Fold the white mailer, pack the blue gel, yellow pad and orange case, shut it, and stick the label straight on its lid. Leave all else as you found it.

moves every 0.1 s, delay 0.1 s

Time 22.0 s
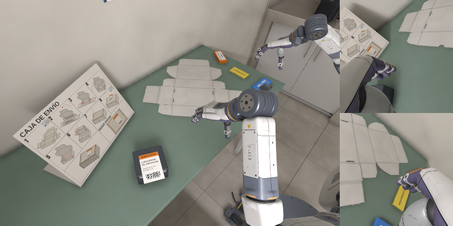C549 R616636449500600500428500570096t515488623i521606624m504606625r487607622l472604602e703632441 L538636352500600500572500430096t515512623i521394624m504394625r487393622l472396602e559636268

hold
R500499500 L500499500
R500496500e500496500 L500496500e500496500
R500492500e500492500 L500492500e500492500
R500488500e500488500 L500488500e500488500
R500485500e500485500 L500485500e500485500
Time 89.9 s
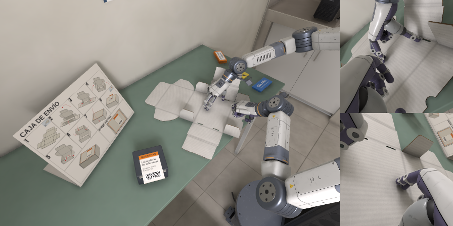C549 R559689431494600499419494442096t514484621i523606624m506605626r490540566l479539559e654617466 L583681400491599509575513435028t516483607i516423608m506456574r490460566l479461560e581652299

Rm500485502 L501533502499485500500
L499533502499494500500
L498525502499498500500
L496515503
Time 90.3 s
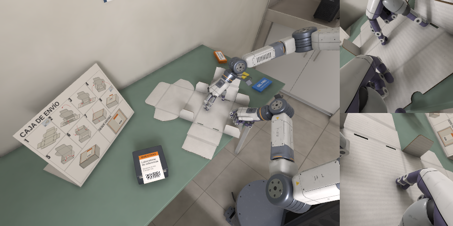C549 R559689431494600499419495442096t515484621i523606624m506605625r490540566l479539559e654617466 L585691400489599506586512451028t516483607i516423608m506456574r490460566l479461560e592657304

Rm499486503 L492508505
L488506506t501500500
Rt502518505 L485506507
L486504507501500502500
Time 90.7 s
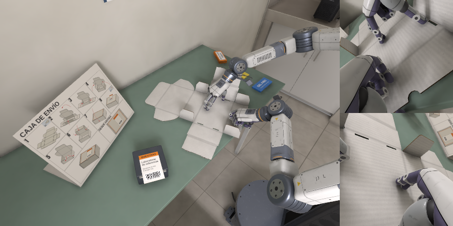C549 R559689431494600499418495442096t513485622i523606624m505606625r490540566l479539559e654617465 L584692400490599506587512451030t515485607i516423608m506456574r490460566l479461560e592657304

L487500506503500506500t502497499
Rm501485502 L491496505505500510500t501497499
Rt503518505 L493490504508500514500e497500495
Rt503518505 L493485505509500516500t500495498e496499495
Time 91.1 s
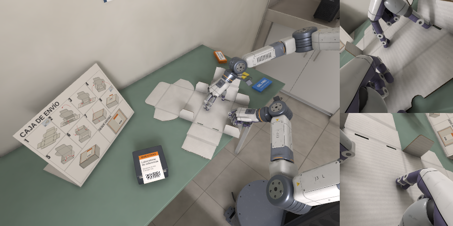C549 R559689431494600499418495442096t514484622i523606624m506606625r490540566l479539559e654617466 L582691401482598510585521452031t516486608i516423608m506456574r490460566l479461560e592657303

L491483505510500516500e496499496
Rm501486503 L488482507507500512500t500494497e496498499
L486483509504500507500t501494497e494497503
Rt503518505m503485503 L481482511t501493497
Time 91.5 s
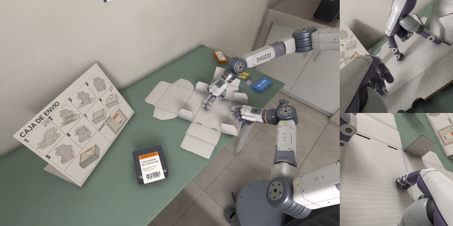C549 R559689431495600500418496443096t514486622i523606624m504607625r490540566l479539559e654617466 L581684401465591520579541455030t516485608i516423608m506456574r490460566l479461560e591657301

L482485511t500499499
Rt503518505 L480485510t499502501
L479487511t499503501
Rt502518505 L479491511
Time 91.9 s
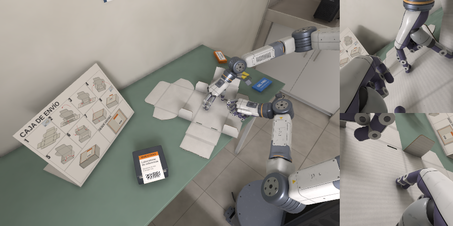C549 R558689432495600500418495443096t515486622i523606624m506607625r490540566l479539559e654617466 L574677405463591521579542455026t516481606i516423608m506456574r490460566l479461560e588655304

Rt502518505m503484503 L482495510
L488499507
hold
L497502502
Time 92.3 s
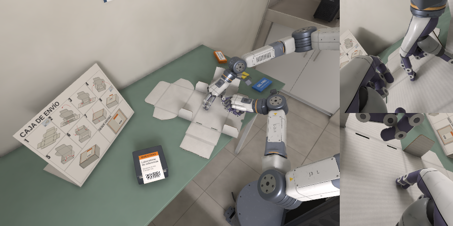C549 R558689432495600500418495443096t516486622i523606624m506607625r490540566l479539559e654617466 L569675407463591521579543455028t516483606i516423608m506456574r490460566l479461560e585654306

Rt502519505
hold
Rt501519505
hold
L503501499498500496500
Rm503483502 L513500495494500490500e502501502
Rt501519504 L523508490491501485500e507503501
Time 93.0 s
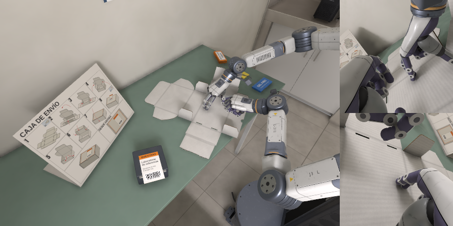C549 R558689432495600500418496443096t515486622i523606624m506607625r490540566l479539559e654617466 L569675407463591521579542455028t516483606i516423608m506456574r490460566l479461560e585654306

L529523486488501481500e512506498
L526539487489501483500e515507494
L517547493493501488500e513506492
Rt501521505m502483503 L506542498e508504493
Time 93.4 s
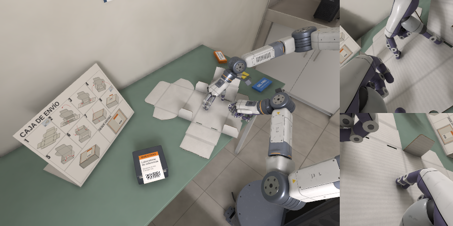C549 R558689432495600500418496443096t515485622i523606624m506607625r490540566l479539559e654617466 L581682401485598509585517451028t516483606i516423608m506456574r490460566l479461560e589656305

L500529501499500498500
Rt501522505 L495515503
L492507505
R507525500499498496500t501522505 L488506506
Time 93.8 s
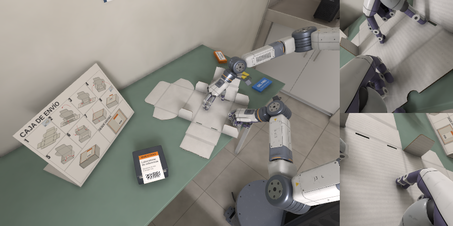C549 R558689432495600500418496443096t515486622i523606624m506607625r490540566l479539559e654617466 L583693400490599507586512450027t515483606i516423608m506456574r490460566l479461560e591657303

Rm503482503 L485506508t501501501
Rm503481503 L487504506501500502500
L488500505503500506500t502499500
L490496504506499511500t502497499
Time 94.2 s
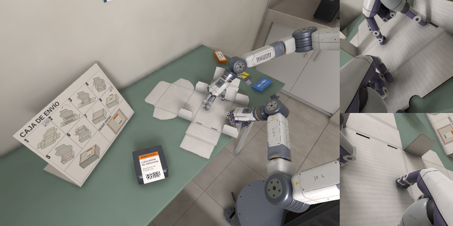C549 R559689432495600500418496443096t514487623i523606624m506607625r490540566l479539559e654617466 L581692401490599507585512449031t515486608i516423608m506456574r490460566l479461560e590656304

L491491505508499514500
L491486505510499516500t500494498
Rm502487502 L491483505510500516500t500494497
Rm502490502 L489482506508500513500t500493497e494497498
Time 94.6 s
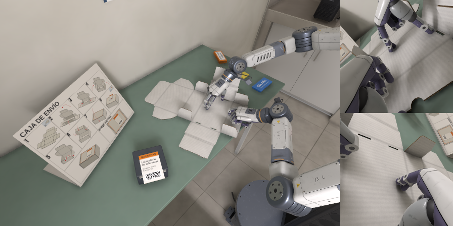C549 R559689432495600500418496443096t514488623i523606624m507601626r490540566l479539559e654617466 L580689401475596515582529452032t516487609i516423608m506456574r490460566l479461560e591657302

Rt503519504m501492502 L486483508
Rm501494503 L486484509t500501500
Rt503518504m500496503 L484484509
Rm500497503 L482486510
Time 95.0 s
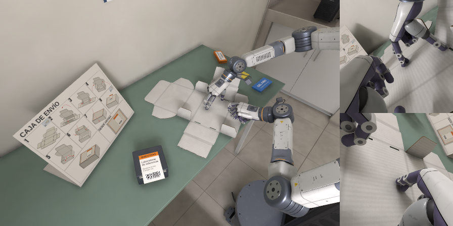C549 R558689432495600500418496443096t514489623i523606624m508599625r490540566l479539559e654616466 L576681403464591521578542454026t516481606i516423608m506456574r490460566l479461560e589656302

Rm500499503 L478489511
R506527499t504517504m500500503 L479492511t499501500
Rm500501503 L482496509
Rt504516504m500503502 L488499507
